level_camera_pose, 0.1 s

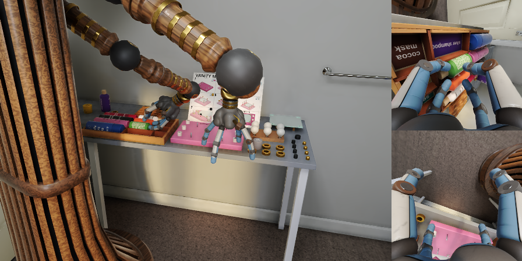R 136 558 1094, 0 100 0, -84 0 55, 195, tips 0 -110 179, 109 0 179, 0 109 179, -109 0 179. L -224 579 1436, -75 64 17, -60 -54 -59, 48, tips 0 34 179, 34 0 179, 0 -34 179, -33 0 179. Base. Camera 653, 1 40 92, 100 -2 0
R534639523500600500416500555195t500500500i500500500m500500500r500500500 L444645609425564517440446441048t500500500i500500500m500500500r500500500 B500500500

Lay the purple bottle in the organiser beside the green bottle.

L444644609425564517440446441048
